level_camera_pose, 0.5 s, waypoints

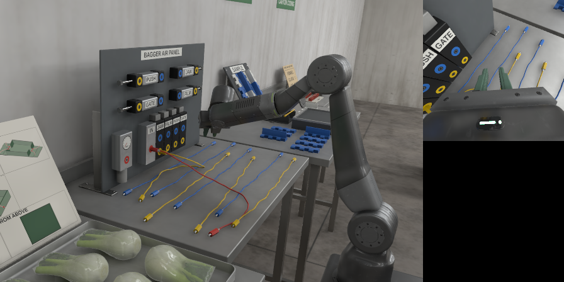R 21 414 1462, -14 71 69, 98 0 20, 24. Base. Camera 538, 2 29 96, 100 -6 0
R505603616486571569598500520024 B500500500

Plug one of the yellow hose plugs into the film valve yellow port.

R523618641521571567595500470024
